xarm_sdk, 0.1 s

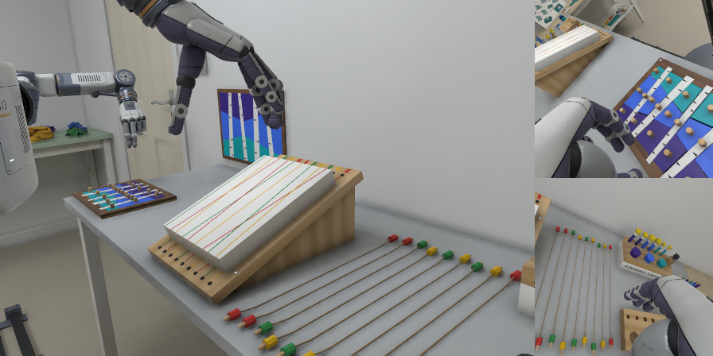R 489 -388 331, 0 0 -100, 100 0 0, 96, tips 15 -12 123, 21 106 124, 4 106 125, -13 107 122, -28 104 102. L 291 566 162, 0 0 -100, -18 98 0, 26, tips 15 -26 125, 24 -67 125, 6 -67 125, -9 -40 66, -22 -39 60. Base. Camera 423 -898 397, 21 94 -27, 97 -24 -5
right.set_servo_cartesian([489.4, -388.0, 331.4, -180.0, 0.0, 90.1])
right.set_gripper_position(850)
right.move_thumb(15.0, -12.0, 123.1)
right.move_index(21.1, 105.6, 124.2)
right.move_middle(4.0, 106.3, 125.3)
right.move_ring(-12.5, 106.7, 121.6)
right.move_little(-28.1, 104.4, 102.2)
left.set_servo_cartesian([291.4, 566.2, 161.7, -179.9, 0.0, -169.7])
left.set_gripper_position(234)
left.move_thumb(15.3, -25.9, 124.6)
left.move_index(23.6, -67.1, 125.4)
left.move_middle(6.3, -67.4, 125.2)
left.move_ring(-9.4, -40.5, 65.6)
left.move_little(-21.7, -39.0, 59.7)
base.move(0.0, 0.0, 0.0)

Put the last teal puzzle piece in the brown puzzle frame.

finish()
